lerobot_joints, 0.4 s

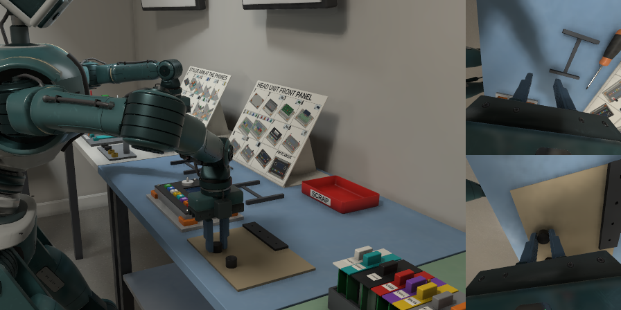R joints 95 51 -118 112 -96 66 -40, 406 -226 22, 0 0 -100, 98 21 0, 23. L joints 69 73 -66 112 85 -96 -37, 403 351 130, 0 1 -100, 97 25 0, 43. Torso joints 386. Base. Camera 180 -1195 507, 25 93 -27, 96 -26 0
{"right_j1.pos": 95.4, "right_j2.pos": 51.1, "right_j3.pos": -118.0, "right_j4.pos": 112.5, "right_j5.pos": -96.4, "right_j6.pos": 66.5, "right_j7.pos": -40.4, "right_grip.pos": 21, "left_j1.pos": 69.1, "left_j2.pos": 72.6, "left_j3.pos": -66.2, "left_j4.pos": 112.4, "left_j5.pos": 85.4, "left_j6.pos": -96.0, "left_j7.pos": -37.1, "left_grip.pos": 39, "t1.pos": 385.5, "forward.pos": 0.0, "left.pos": 0.0, "turn_left.pos": 0.0}

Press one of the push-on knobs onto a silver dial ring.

{"right_j1.pos": 100.1, "right_j2.pos": 52.5, "right_j3.pos": -116.0, "right_j4.pos": 114.8, "right_j5.pos": -92.0, "right_j6.pos": 70.9, "right_j7.pos": -41.1, "right_grip.pos": 0, "left_j1.pos": 69.2, "left_j2.pos": 72.7, "left_j3.pos": -66.1, "left_j4.pos": 112.5, "left_j5.pos": 85.5, "left_j6.pos": -96.0, "left_j7.pos": -37.1, "left_grip.pos": 39, "t1.pos": 385.3, "forward.pos": 0.0, "left.pos": 0.1, "turn_left.pos": 0.0}
